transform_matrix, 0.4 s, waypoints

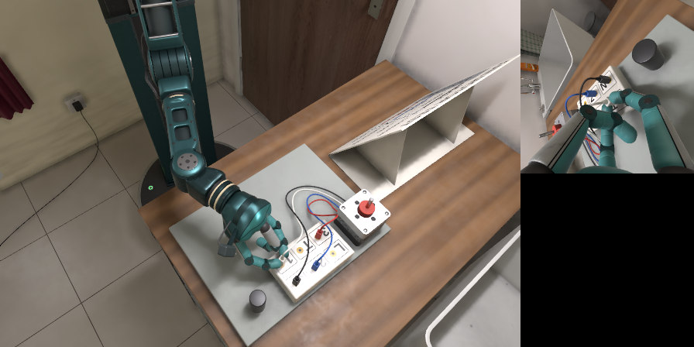R 631 38 938, 66 37 -65, -59 -29 -76, 20, tips 0 29 104, 11 6 149, -12 7 149. Base. Camera 820 -107 1607, -48 24 -84, 41 91 2
matrix: 0.465 -0.587 0.662 0.631 -0.885 -0.287 0.367 0.038 -0.025 -0.757 -0.653 0.938; gripper: 0.020; thumb: 0.000 0.029 0.104; index: 0.011 0.006 0.149; middle: -0.012 0.007 0.149
base: 0.000 0.000 0.000

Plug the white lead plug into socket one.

matrix: 0.465 -0.590 0.660 0.632 -0.885 -0.288 0.367 0.040 -0.027 -0.754 -0.656 0.920; gripper: 0.006; index: -0.002 -0.001 0.140; middle: 0.002 -0.001 0.140
